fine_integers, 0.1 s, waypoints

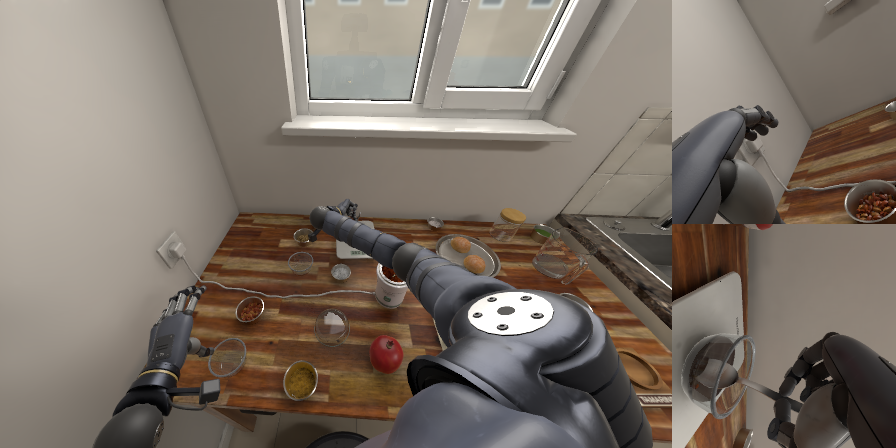R 608 -523 116, -37 -76 -54, 90 -44 0, 0, tips 18 35 106, 19 54 108, 6 45 65, -10 42 58, -21 41 53. L 497 45 173, 54 -37 -76, -73 24 -64, 96, tips 15 23 117, 21 -117 117, 4 -117 118, -13 -118 115, -27 -112 97. Base. Head -37 41. Camera 119 -49 683, 60 -45 -66, -60 -80 0
60767,-52257,11614,20219,12627,-11080,0,1775,3496,10643,1879,5358,10839,614,4471,6544,-978,4186,5803,-2122,4065,5283,49743,4549,17295,-15235,22651,-9411,9600,1529,2309,11708,2114,-11680,11743,374,-11713,11847,-1280,-11792,11491,-2735,-11165,9696,0,0,0,-6402,7171

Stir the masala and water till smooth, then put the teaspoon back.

58378,-55465,10614,20540,12756,-10742,82,1736,3912,10355,1920,4961,10631,685,4410,6612,-978,4186,5903,-2096,4073,5370,49668,4382,17373,-15249,22663,-9429,9600,1466,2325,11714,2067,-11748,11689,378,-11716,11841,-1275,-11796,11486,-2829,-11398,9541,4,-2,8,-6301,7176
